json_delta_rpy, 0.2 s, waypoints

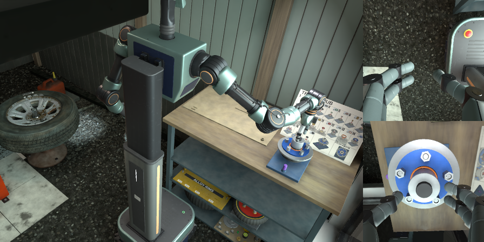R 446 -598 1044, 0 0 -100, 100 2 0, 64, tips 0 -41 146, 12 40 147, -12 40 147. L 104 329 660, -2 12 -99, -8 -99 -12, 30, tips 0 24 145, 12 -23 147, -12 -23 147. Base. Camera -906 -781 2028, 64 45 -62, 61 -79 6

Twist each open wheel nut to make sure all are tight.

{"right": {"position": {"x": 6.3, "y": 1.5, "z": -0.4}, "rotation": {"roll": 0.1, "pitch": 0.0, "yaw": 13.0}, "grip": 0.33, "thumb": {"thumb_x": 0.0, "thumb_y": 11.4, "thumb_z": 0.0}, "index": {"index_x": 0.0, "index_y": -11.4, "index_z": 0.0}, "middle": {"middle_x": 0.0, "middle_y": -11.4, "middle_z": 0.0}}, "left": {"position": {"x": 0.2, "y": -0.1, "z": 0.1}, "rotation": {"roll": -0.1, "pitch": 0.0, "yaw": 0.0}, "grip": 0.24, "thumb": {"thumb_x": 0.0, "thumb_y": 0.3, "thumb_z": 0.1}, "index": {"index_x": 0.0, "index_y": -0.3, "index_z": 0.1}, "middle": {"middle_x": 0.0, "middle_y": -0.3, "middle_z": 0.1}}, "base": {"forward": 0.0, "left": -0.1, "turn_left": 0.0}}
